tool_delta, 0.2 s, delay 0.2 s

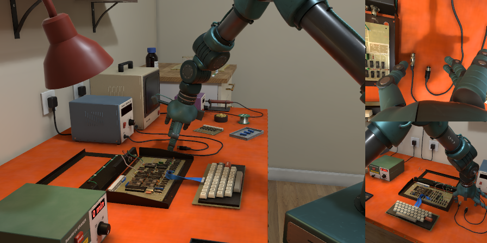R -35 389 1150, -30 94 15, 7 -13 99, 82, tips 0 -51 145, 35 103 129, 12 49 147, -12 49 147, -35 103 129. Camera 429, 0 27 96, 100 0 0

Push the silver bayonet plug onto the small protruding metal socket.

R496498512499500500501t500500500i500500499m500501500r500501500l500500499
